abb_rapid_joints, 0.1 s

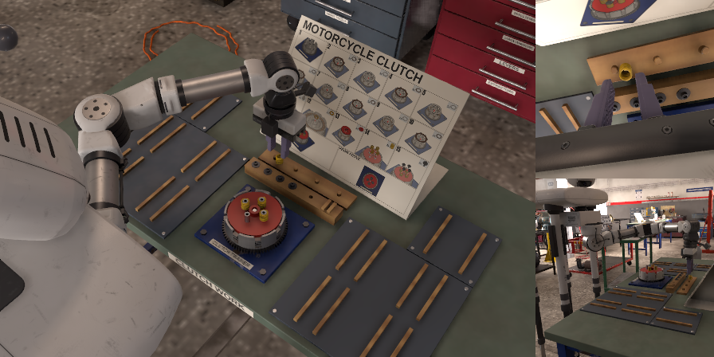R joints -54 98 86 92 82 94 142, 781 77 53, 0 0 -100, 0 -100 0, 28. Torso joints 574. Base. Camera 34 -474 1026, 51 40 -76, 62 -79 0
MoveAbsJ [-54.3,97.5,85.9,91.6,82.3,94.1,141.9], vmax, fine, tool0;
g_MoveTo 27.7;
Set_torso [573.6];
Set_base [0.0,0.0,0.0];

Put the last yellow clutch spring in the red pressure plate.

MoveAbsJ [-54.0,97.2,86.3,91.5,82.7,93.7,141.7], vmax, fine, tool0;
Set_base [0.0,-0.1,0.0];
